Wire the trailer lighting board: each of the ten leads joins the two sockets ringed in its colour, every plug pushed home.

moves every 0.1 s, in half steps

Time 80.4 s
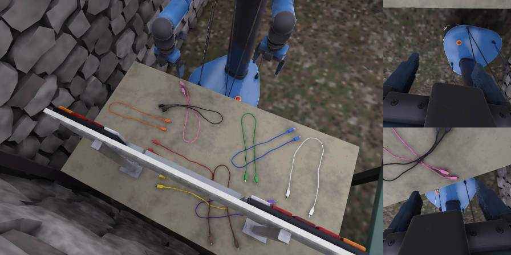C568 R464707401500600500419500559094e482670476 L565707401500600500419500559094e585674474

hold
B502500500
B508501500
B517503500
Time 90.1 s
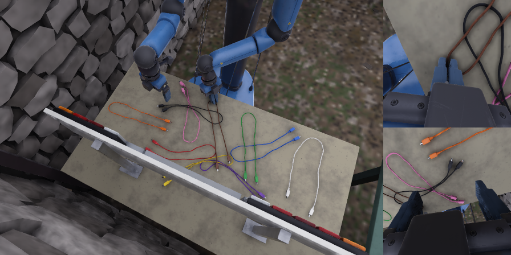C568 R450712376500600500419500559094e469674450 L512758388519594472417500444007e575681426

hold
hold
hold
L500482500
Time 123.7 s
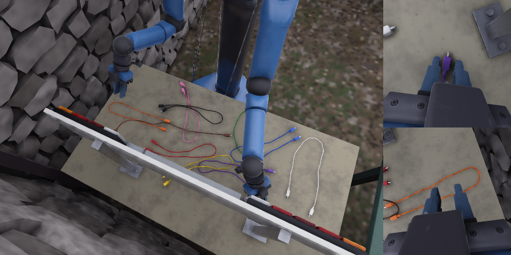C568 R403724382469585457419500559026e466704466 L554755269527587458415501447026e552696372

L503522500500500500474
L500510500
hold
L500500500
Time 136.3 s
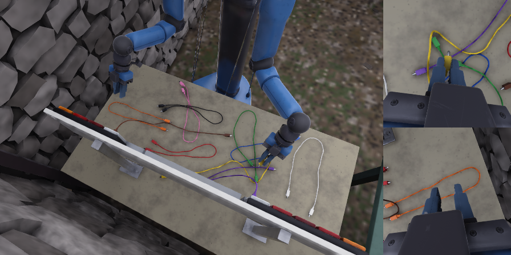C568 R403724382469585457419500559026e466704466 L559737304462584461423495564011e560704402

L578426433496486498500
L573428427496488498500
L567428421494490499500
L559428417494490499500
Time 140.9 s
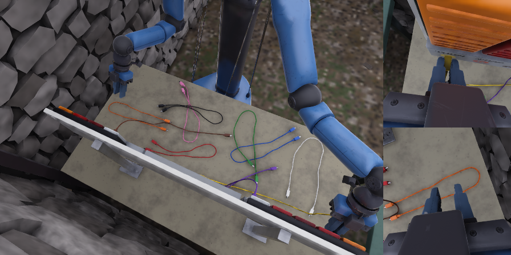C568 R403724382469585457419500559026e466704466 L589695241476583450410500544011e580671342

hold
hold
L498498501
L504482509
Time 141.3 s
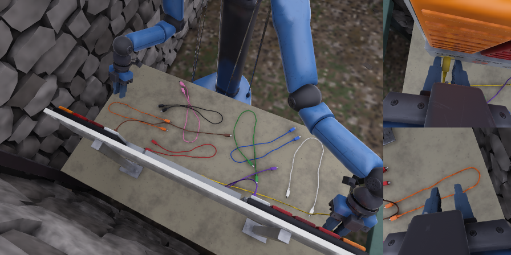C568 R403724382469585457419500559026e466704466 L588695240475583450410500544021e580671342

L502468523499502498505
L474464550497516495500
L440468574495528493500
L411480582495532493500
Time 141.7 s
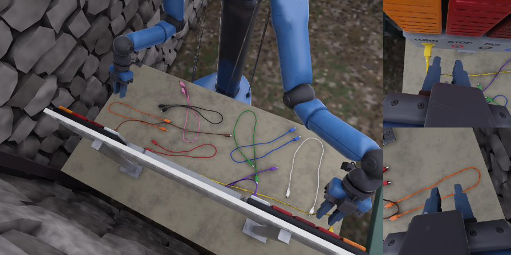C568 R403724382469585457419500559026e466704466 L583688251473582450416504553024e578676347

L397490580495532493500
L390498577497532492500
L390502577498532494500
L391508574498532494500
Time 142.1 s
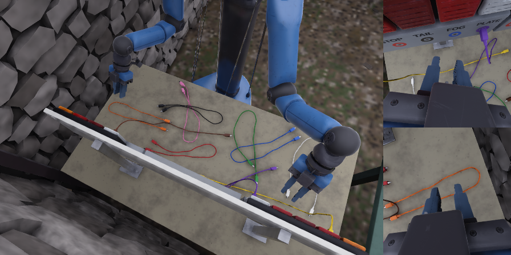C568 R403724382469585457419500559026e466704466 L557687270465583456433511573026e568686356

L391514572497532495500
L389524568499532496500
L391536564501534494500
L395552556504534495500
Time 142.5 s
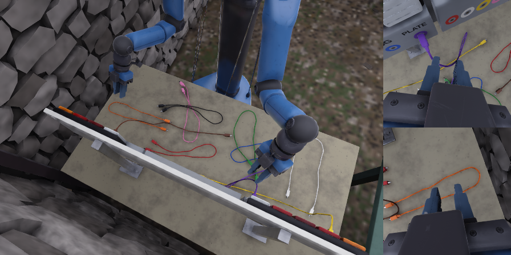C568 R403724382469585457419500559026e466704466 L534693284460584464453515587026e559693366

L400568549505534497500
L406580540507534495500
L411588533508534494500
L417594524508534497500
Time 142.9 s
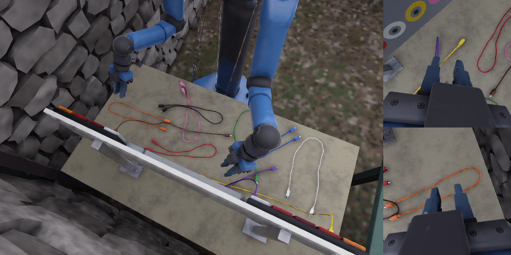C568 R403724382469585457419500559026e466704466 L513711292456587480478511597026e552697373

L423600520508534497500
L433604516509534499500
L443608509510536500500
L454608501510538503500
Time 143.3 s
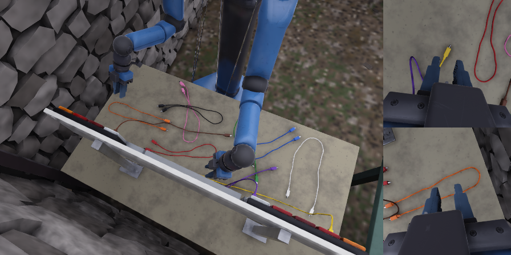C568 R403724382469585457419500559026e466704466 L499735295453589499505504600026e548696373

L466600497509536506500
L480574497506526505500
L492542496502516503500
L499516498
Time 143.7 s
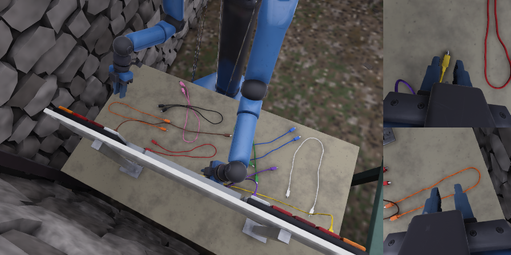C568 R403724382469585457419500559026e466704466 L495749294452587511523500597026e545692365

L502502499
hold
hold
L500500500
hold
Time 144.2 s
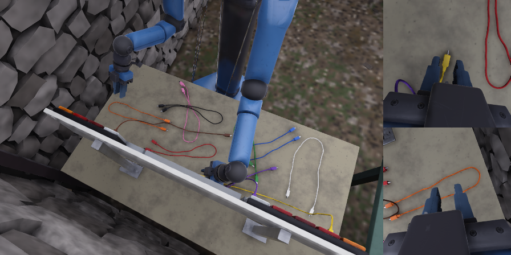C568 R403724382469585457419500559026e466704466 L495749294452587511522500598026e545691365

L498504501500502500500
L496512501500506500500
L496522501501508502500
L496532501500506500500
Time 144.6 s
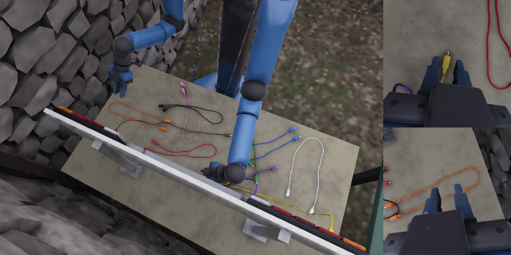C568 R403724382469585457419500559026e466704466 L494751295452587512525500597026e545690363

L497532500500504500500
L498526501
L501516502500502500474
hold
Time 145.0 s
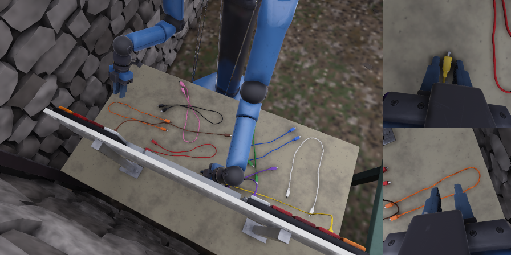C568 R403724382469585457419500559026e466704466 L494758295452586514528500596026e544689361

hold
hold
L500500500
hold
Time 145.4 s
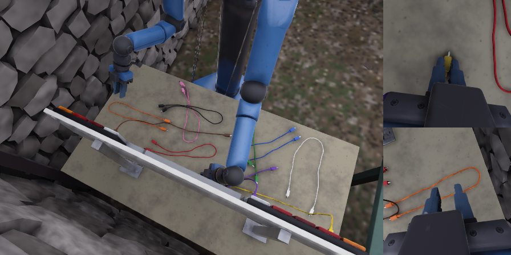C568 R403724382469585457419500559026e466704466 L494758295452587514528500596012e544689361

hold
hold
L502488499500492500500
L505470494500480500500
L511442492499464498500
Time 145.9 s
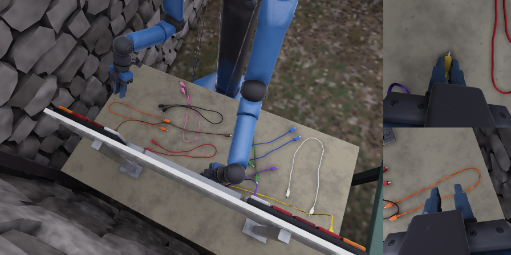C568 R403724382469585457419500559026e466704466 L495754294451587509518500598011e545691364

L518416490499450498500
L522396489498440501500
L525386487498434501500
L528382488500432500500
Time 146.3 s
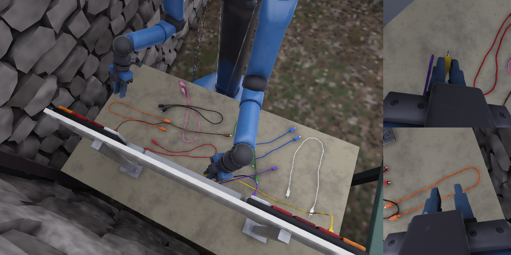C568 R403724382469585457419500559026e466704466 L500730291453587485472502596011e548697374

L529382489500432500500
L531382488498432501500
L531386488500432503500
L529396489501434502500
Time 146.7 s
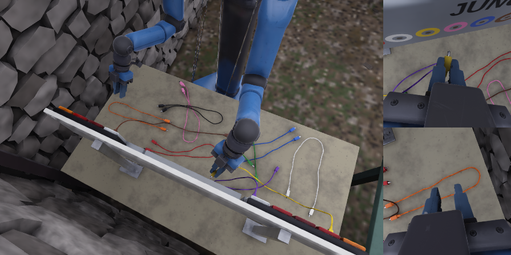C568 R403724382469585457419500559026e466704466 L506708289463586465433501574011e548697376

L525412490501438502500
L514444492501452502500
L505474494503470500500
L500492497
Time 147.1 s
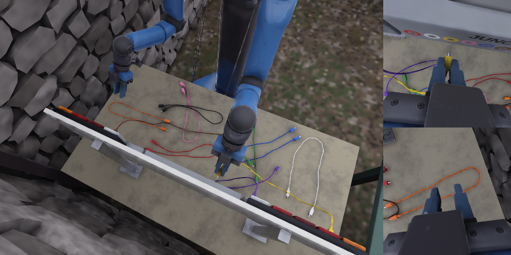C568 R403724382469585457419500559026e466704466 L509695287478587455410500544011e544695372

L500498500500496500500
hold
hold
hold
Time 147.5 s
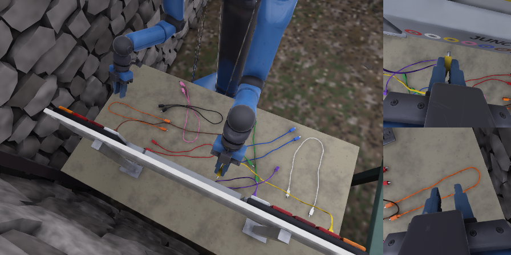C568 R403724382469585457419500559026e466704466 L509695287478587455410500544011e544695372

L497500492
L492500486
L491500484
L492500486
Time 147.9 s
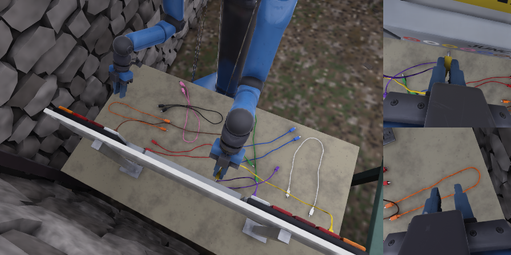C568 R403724382469585457419500559026e466704466 L508695285478587455410500544011e543694370

L494500487
L494500487
L492498486
L492500486498500501500
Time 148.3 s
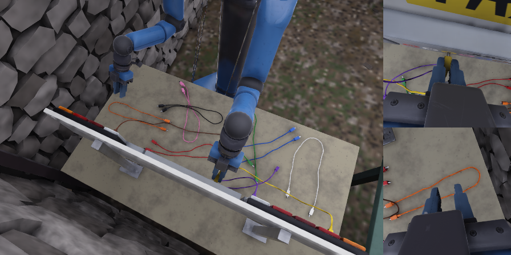C568 R403724382469585457419500559026e466704466 L507695283478587455410500544011e542693368

L492502481497500502500
L491502480
L489502478496500501500
L488502476494500502500
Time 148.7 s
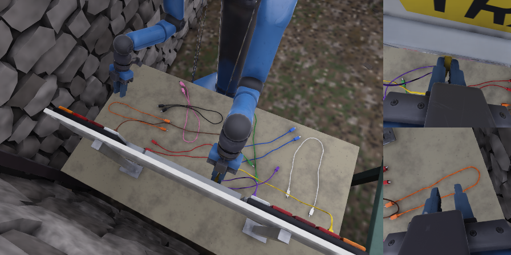C568 R403723383469585457419500559026e466704466 L506695281478587455410500544011e542692367

L489502474
hold
hold
L494502485497500502500
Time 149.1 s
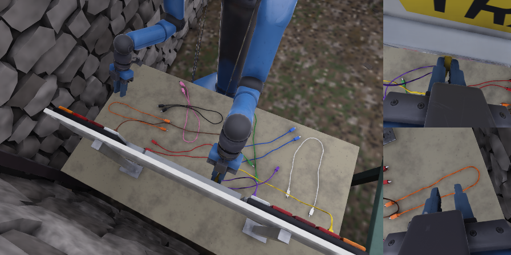C568 R403723383469585457419500559026e466704466 L506695281478587455410500544011e541692366

L498500494498500501500
L500500500
L501500502
L499500498
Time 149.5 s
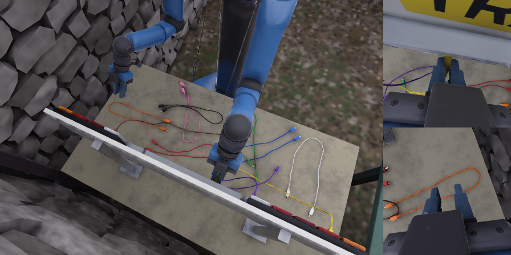C568 R403724382469585457419500559026e466704466 L506695281478587455410500544011e542692367

L498500497500500500510
L497500495500500500508
hold
hold
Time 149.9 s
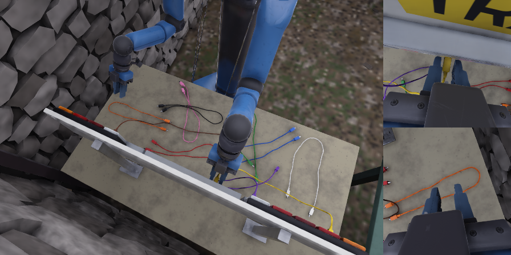C568 R403724382469585457419500559026e466704466 L506695280478587455410500544019e542692367

L501498502
L504482509
L510464518500498500507
L526458530500482507500
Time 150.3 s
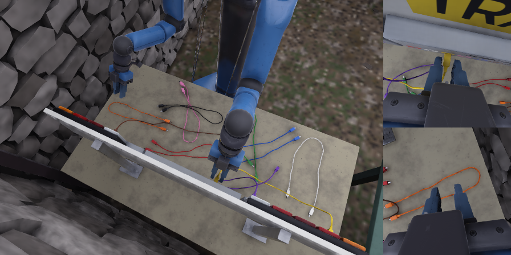C568 R403724382469585457419500559026e466704466 L507690283478586454409499541019e541692366

L546466544502460513500
L567498546508444514500
L582530543513436515500
L589550540515432514500
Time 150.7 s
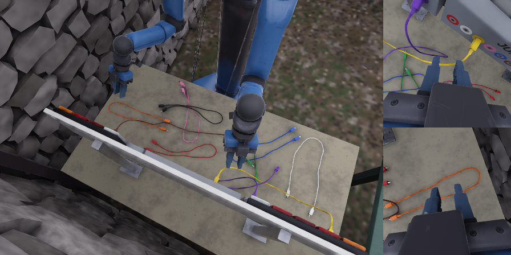C568 R403724382469585457419500559026e466704466 L520690292487587452401488506026e546696373

L591558536514432512500
L590560534515432511500
L589560533515432511500
L586560528514432510500
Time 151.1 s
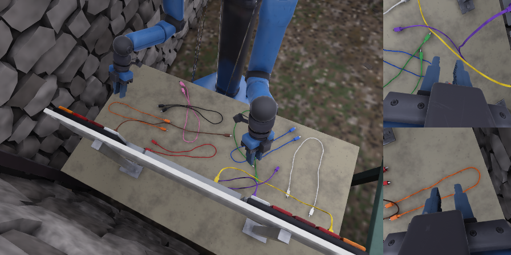C568 R403724382469585457419500559026e466704466 L543705300503592461416481449026e552700383

L584562522514430510500
L579562518516430508500
L575562513515432507500
L572562505513432508500
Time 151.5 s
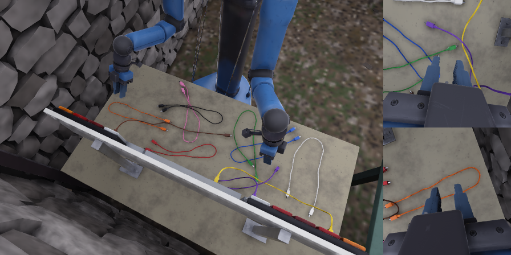C568 R403724382469585457419500559026e466704466 L560719304514596476455485412026e556702387

L570560502513430508500
L567560497513430505500
L563560492513430505500
L555558488512430504500
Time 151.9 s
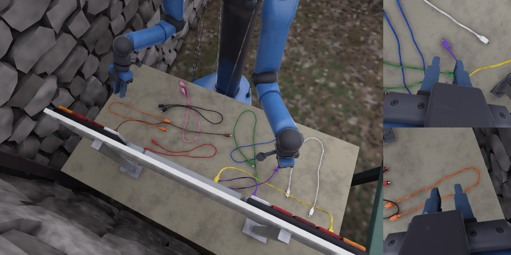C568 R403724382469585457419500559026e466704466 L574732303517598495508494401026e559700382

L547556487513432501500
L530554486514432495500
L514550488516434488500
L491544491518438480500
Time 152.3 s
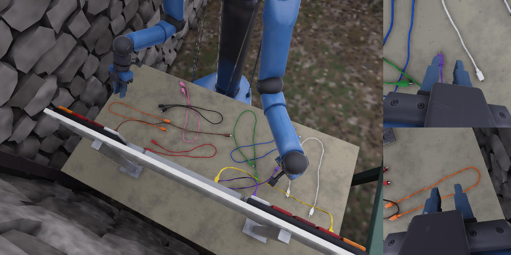C568 R403724382469585457419500559026e466704466 L580744300520597517556503417026e562696371

L475538496519446475500
L474526498514460478500
L480514499508476484500
L490506502504488492500
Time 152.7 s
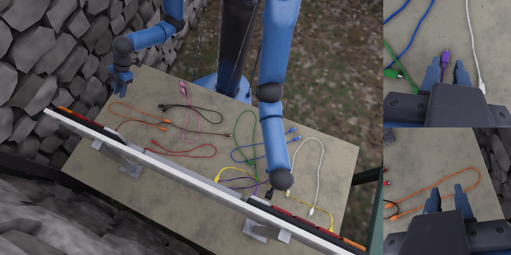C568 R403724382469585457419500559026e466704466 L575750299527591532576500434026e558690361

hold
hold
L500500500
L500500500497502502500
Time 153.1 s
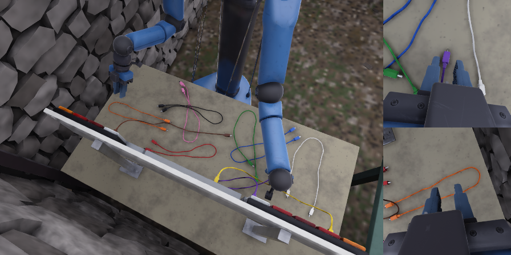C568 R403724382469585457419500559026e466704466 L575750299527591532576500435026e558690360

L501504502486504512500
L503508505476504522500
L506510508471504525500
L505514507475504523500
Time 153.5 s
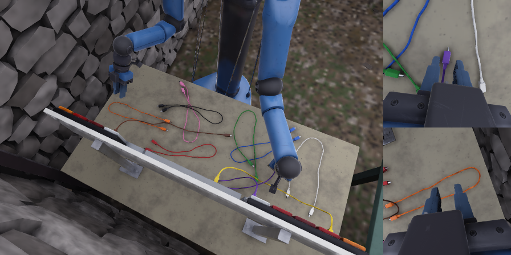C568 R403724382469585457419500559026e466704466 L575751301513598515574500433026e561695370

L502518506478504521500
L502520503481504518500
L502520503486502512500
L501516502491502509500
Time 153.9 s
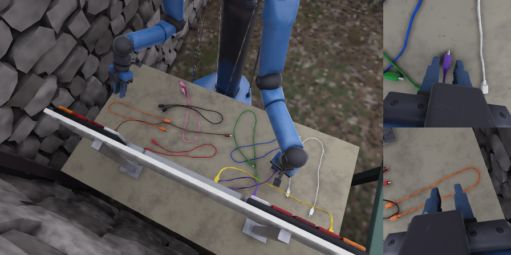C568 R403724382469585457419500559026e466704466 L576756301502600502572500431026e563699379

L501512502
L500508500498500501474
L500504500
hold
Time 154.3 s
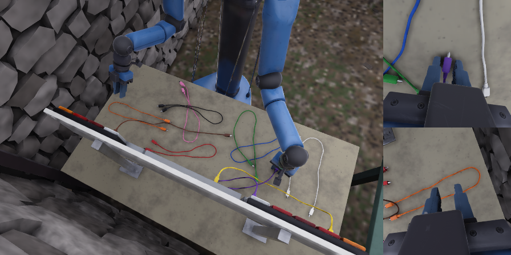C568 R403724382469585457419500559026e466704466 L576757301501600501572500431017e563699380

hold
hold
hold
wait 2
L504484509
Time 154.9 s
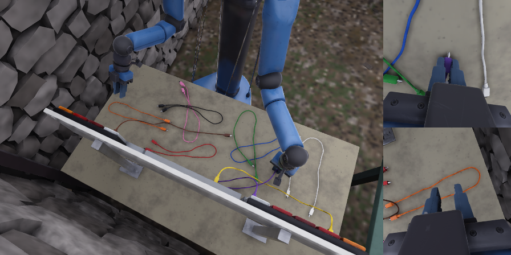C568 R403724382469585457419500559026e466704466 L576757302501600501572500431012e563699380

L511464522500502500500
L516440540499508498500
L514426551497518495500
L487432541493538490500
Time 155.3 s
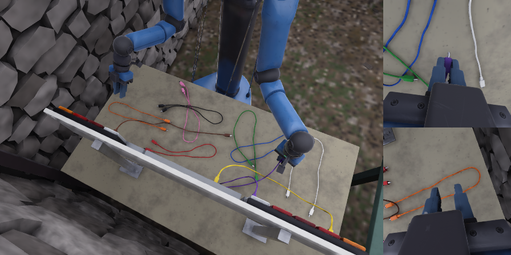C568 R403724382469585457419500559026e466704466 L578744310503600498564496424012e562701387

L452446526492558486500
L427454517492568486500
L414454514491570487500
L406452512491568487500
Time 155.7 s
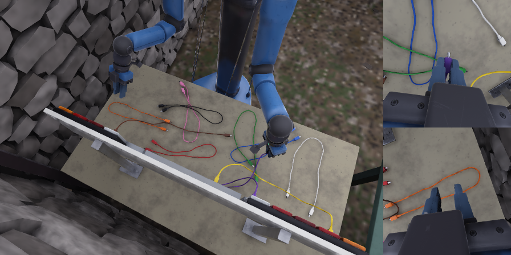C568 R403724382469585457419500559026e466704466 L562733314511599487518485403012e558703395

L400452514489568488500
L397450514489568488500
L395452510489568488500
L391452506489568488500
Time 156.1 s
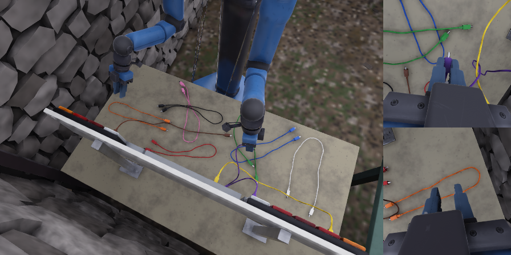C568 R403724382469585457419500559026e466704466 L539722316510596473466478409012e555704399

L390452504489568488500
L388452501488568486500
L386452497488568486500
L384452496489568488500
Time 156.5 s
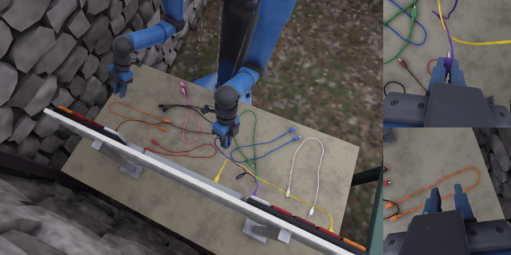C568 R403724382469585457419500559026e466704466 L518713316505592462427477435012e549703396

L384454496489568488500
L385456493488568486500
L387456492485568486500
L388458491485566486500
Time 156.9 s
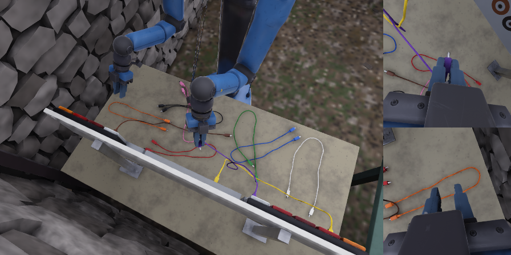C568 R403724382469585457419500559026e466704466 L489702315491588453402484489012e539700389

L394462489487566485500
L402470483486566483500
L415478477487560485500
L441488475490546490500
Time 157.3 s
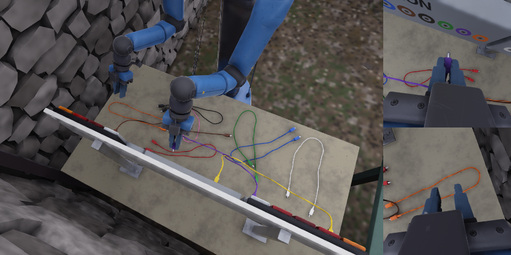C568 R403724382469585457419500559026e466704466 L470696311480585452405496531012e528695382

L468498479493530493500
L489500488498514497500
hold
hold
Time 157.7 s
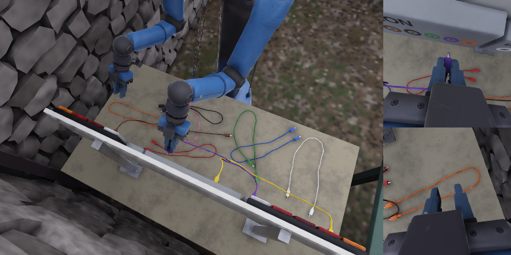C568 R403724382469585457419500559026e466704466 L466696308476585453410500544012e527694380

L500500500
hold
hold
hold
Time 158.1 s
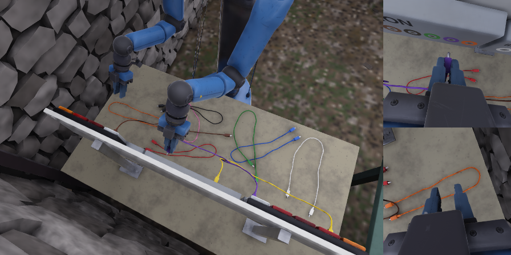C568 R403724382469585457419500559026e466704466 L466696308477585453410500544012e527694380

hold
L497498495502500499500
L494498487505500497500
L491498484
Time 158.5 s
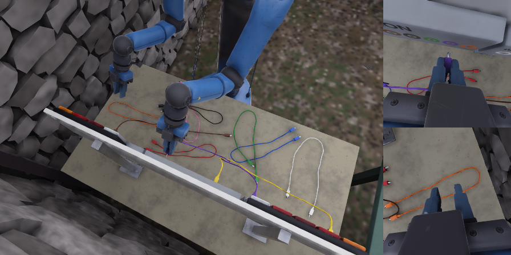C568 R403724382469585457419500559026e466704466 L465696306478586454410500544012e525692379

L491500484
L494500485
L496498488
L495498489
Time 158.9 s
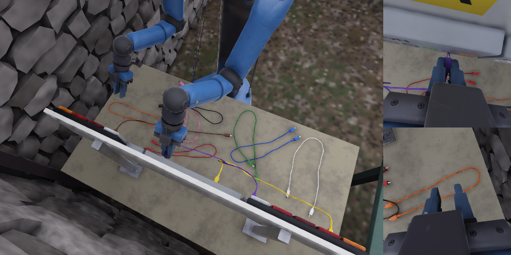C568 R403724382469585457419500559026e466704466 L464696303478586454410500544012e524691376

L492500486
L491500484498500501500
L492500481497500502500
L489500478495500503500
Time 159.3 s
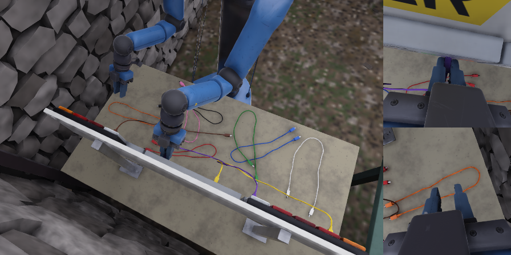C568 R403724383469585457419500559026e466704466 L463696301478586454410500544012e523690375

L489500478
L489500478
hold
hold
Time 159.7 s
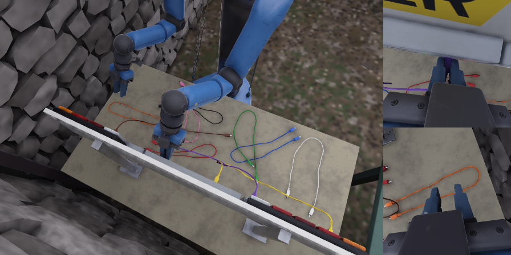C568 R403723383469585457419500559026e466704466 L463696301478586455410500545012e523689374

L494500487497498502500
L497500495500498500500
L500500500
L501500502
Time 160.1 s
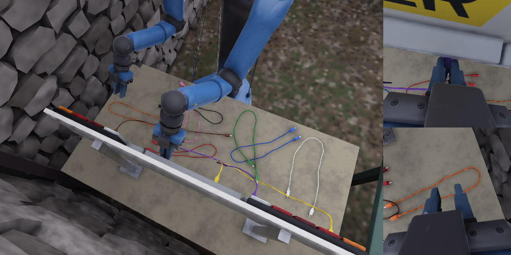C568 R403724382469585457419500559026e466704466 L463696301478587455410500544012e523690375

L500500500
L498500497500500500510
L498500497500500500507
hold
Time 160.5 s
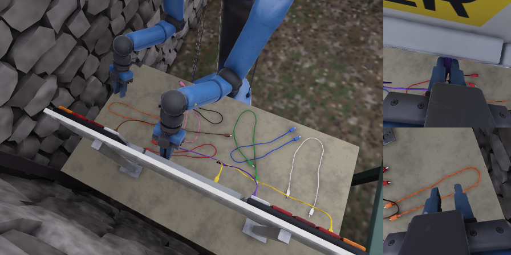C568 R403724382469585457419500559026e466704466 L463696301478587455410500544012e523690375

hold
hold
hold
L500498500
L502484506
